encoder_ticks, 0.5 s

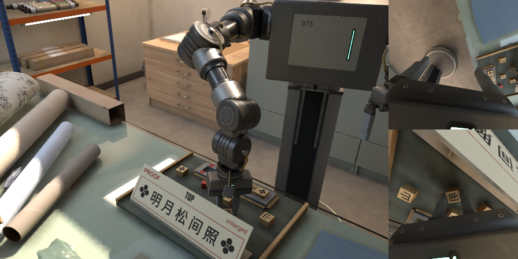R joints 93 12 -126 71 -57 14 -54, 610 -183 38, 0 0 -100, 42 -91 0, 29. L joints 131 21 -127 125 -52 21 -136, 431 173 254, 0 0 -100, 58 -82 0, 110. Torso joints 686. Camera 1316 -33 678, -83 -29 -48, -33 94 0
3111,2189,616,2852,1396,2207,1437,29,3544,2282,604,3473,1453,2286,502,110,686

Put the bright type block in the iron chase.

3129,2194,622,2868,1384,2212,1442,20,3544,2282,604,3473,1453,2286,502,110,686
